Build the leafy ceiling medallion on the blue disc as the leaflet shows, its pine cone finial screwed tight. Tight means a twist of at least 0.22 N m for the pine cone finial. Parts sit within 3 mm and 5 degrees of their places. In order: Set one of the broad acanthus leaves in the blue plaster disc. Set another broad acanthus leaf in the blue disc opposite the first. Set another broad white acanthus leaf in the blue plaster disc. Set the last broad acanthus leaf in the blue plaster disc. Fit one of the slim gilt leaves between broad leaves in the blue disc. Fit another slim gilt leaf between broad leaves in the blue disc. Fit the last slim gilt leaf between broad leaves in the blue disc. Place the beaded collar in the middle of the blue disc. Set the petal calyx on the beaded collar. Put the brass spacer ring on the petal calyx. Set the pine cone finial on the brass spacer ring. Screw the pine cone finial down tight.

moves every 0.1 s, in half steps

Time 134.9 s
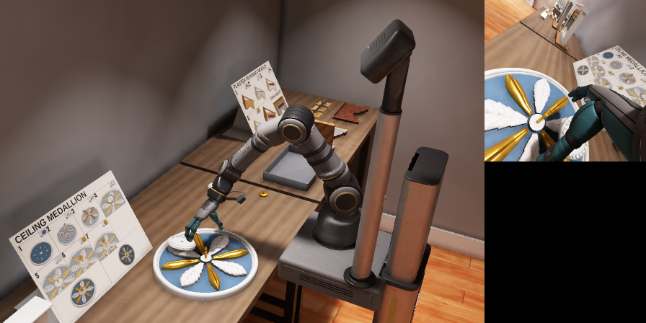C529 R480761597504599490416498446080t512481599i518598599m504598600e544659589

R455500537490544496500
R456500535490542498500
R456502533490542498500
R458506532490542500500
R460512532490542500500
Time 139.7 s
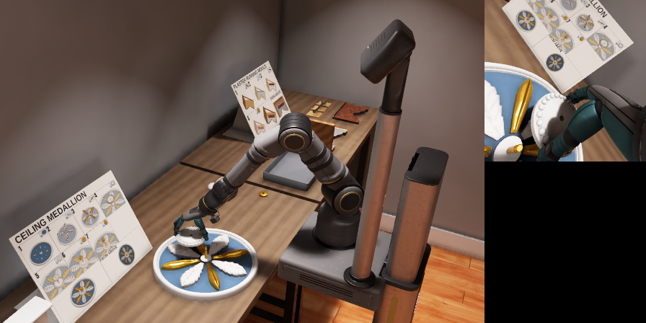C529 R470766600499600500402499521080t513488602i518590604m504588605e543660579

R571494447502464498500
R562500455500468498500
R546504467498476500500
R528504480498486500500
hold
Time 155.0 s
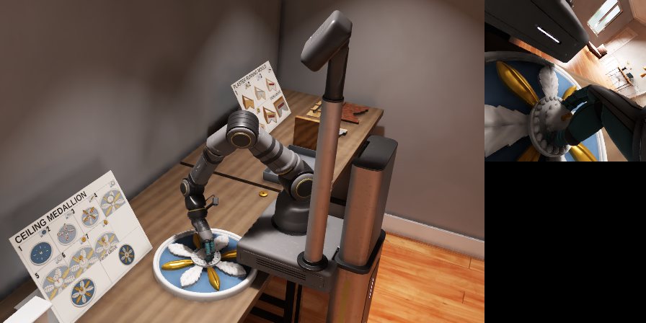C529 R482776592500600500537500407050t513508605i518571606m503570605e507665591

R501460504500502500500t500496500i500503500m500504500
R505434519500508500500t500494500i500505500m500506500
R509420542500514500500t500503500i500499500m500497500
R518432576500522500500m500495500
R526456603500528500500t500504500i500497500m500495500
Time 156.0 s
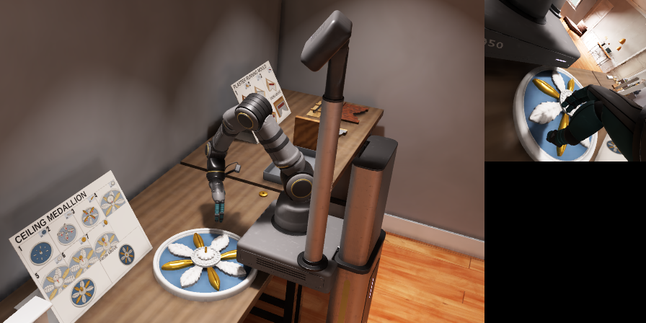C529 R492761628500600500502500400046t513510605i517570605m503568605e515658605

R547512623500532498500t500501500i500500499m500499500
R549514621500532500500t500499500i500499500m500501500e470536562
R551516620502534500500
R555516620502534500500
R558518619502534498500
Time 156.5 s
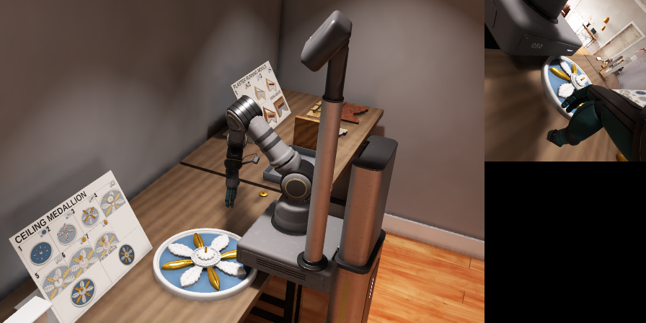C529 R503765654500600500477500403045t513511605i517568605m503569605e509665620

R560520617500532500500
R563522614500532500500
R565524612500532500500
R569526611502534500500
R571528609502534500500
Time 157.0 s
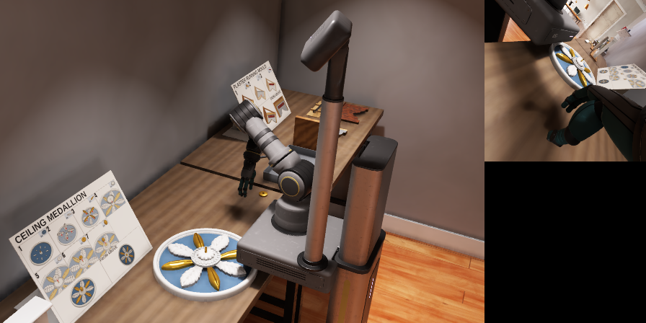C529 R518770679500600499453499412045t513510605i517568605m503569605e511677640

R572530605502534500500
R571532601502532498500
R566532592502530498500
R554530569500524500500
R537526547500518500500
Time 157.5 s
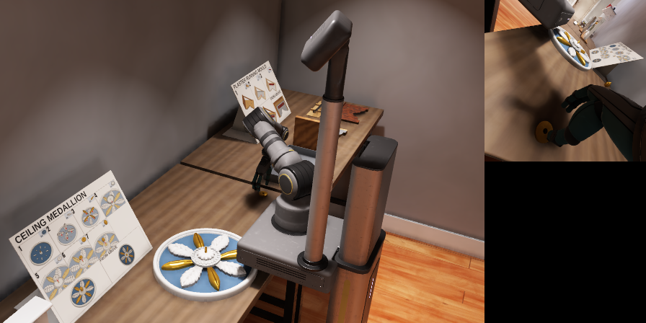C529 R532777698500600499435499424045t513510605i517568605m503569605e522690657

R519518523
hold
R500502502
R498498502502500500500
hold
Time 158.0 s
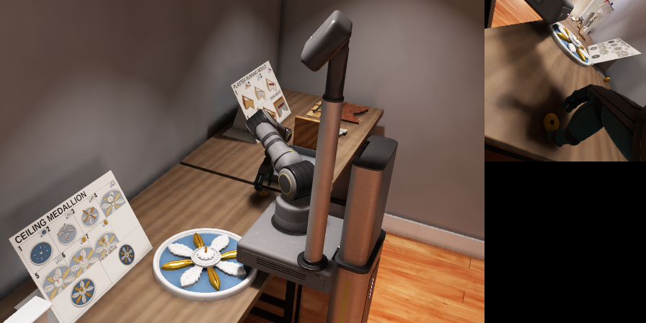C529 R534778700500600500433500426045t513510605i517568605m503569605e525693659

R498500500
R496512499
R494526499t500503500i500497500m500497500
R494534499502500500500t500505500i500495500m500495500
R496534499i500495500
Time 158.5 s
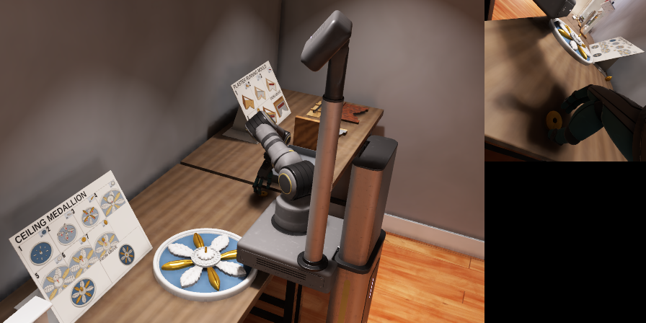C529 R533783700500600500433500426039t513513605i517565605m503565605e524695659

R500528498t500505500i500495500m500495500
R500518500t500504500i500495500m500495500
R500510500t500504500i500496500m500495500
Rt500504500i500496500m500495500
Rt500499500i500501500m500495500
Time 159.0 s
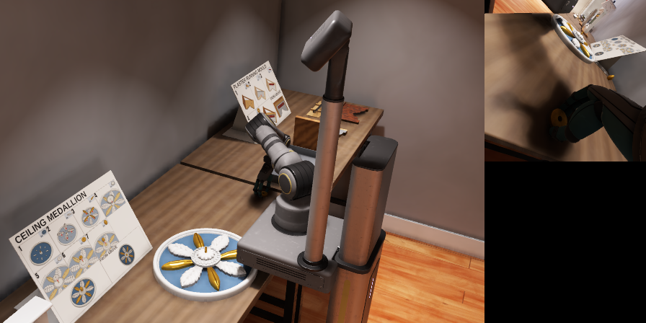C529 R533785700500600501433500426030t513517605i517561605m503559605e525697660

Rm500498500
Rt500505499i500497500
Rt500511498i500494499m500499499
Rt501514497i500492499m500498499
Rm500497499
Rm500495499
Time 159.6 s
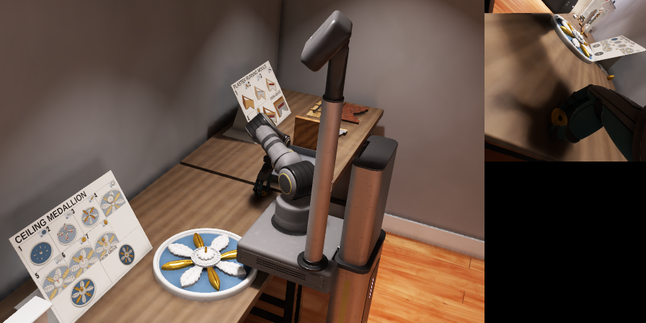C529 R533785700499600501433500426028t513519604i518561605m503559605e525697660

R500500498i500492498
R493490491500496498500
R483480477500494498500i500491498
R460468449500488500500
R442462424500482500500
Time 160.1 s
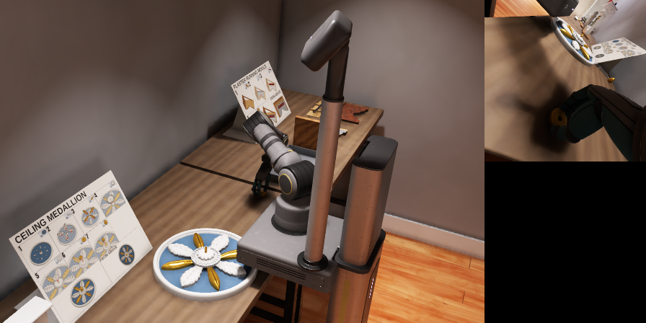C529 R530783697500600501435501424028t513519604i518560605m503558605e521693657

R429462403500476500500
R426464395500476500500
R427466389498476500500
R427468387498476500500e458442410
R431470386498474500500
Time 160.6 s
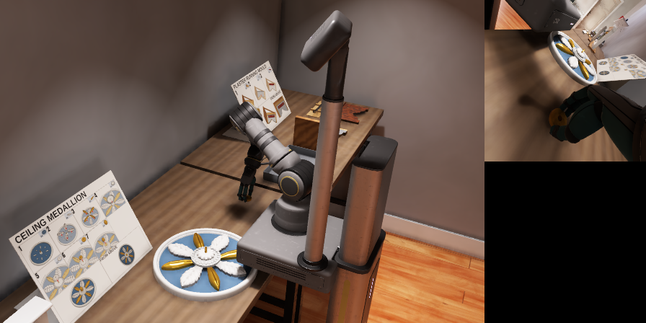C529 R514775674500600501450501414028t513519604i518560605m503558605e510678640

R433470386498474500500
R438472385498476500500
R440472383498476500500
R442474381498476500500
R447474380498476500500
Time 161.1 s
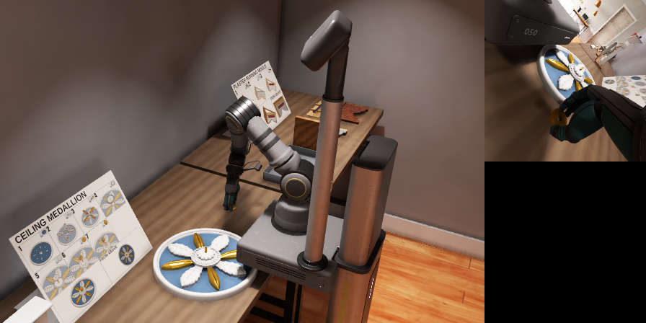C529 R500769649500600501467501406028t513519604i518560605m503558605e508666620

R449476378500476500500
R451478377500476500500
R455480375500474500500
R457482376498474500500
R460484374498476500500
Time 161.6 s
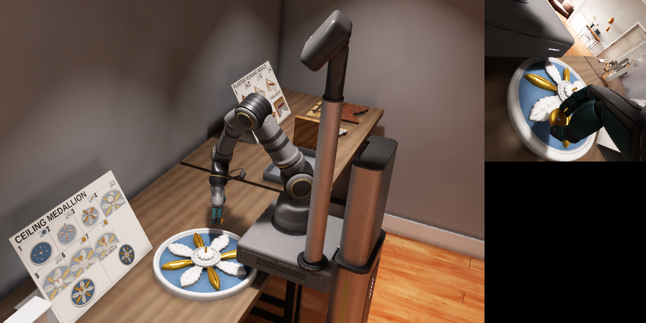C529 R490765621500600502485502401028t513519604i518560605m503558605e516657605

R462488372498476500500
R468494375498476500500
R473502382498478502500
R480512410498484502500
R487518441498488502500e486512471
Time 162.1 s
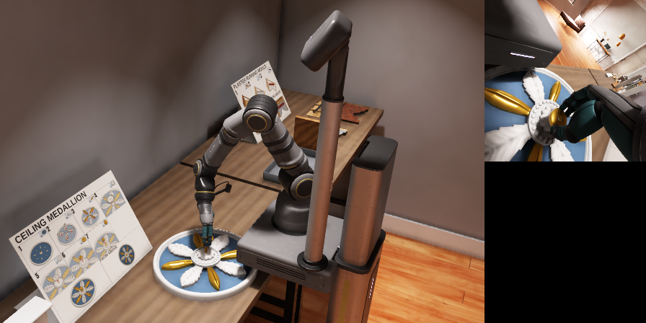C529 R483764595500600501502501400028t513519604i518560605m503558605e519655596

R494516473
R497508491500496500500
hold
R500500502500500500500
hold
hold
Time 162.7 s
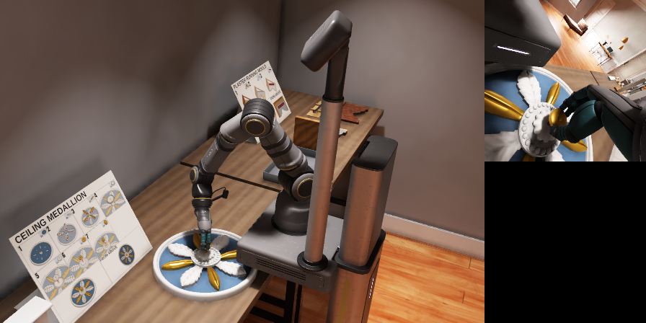C529 R482766591500600501505501400028t513519604i518560605m503558605e517657594

R499500504
R499502504498500500500
R499506504
R500510502
R500512502
R500512502
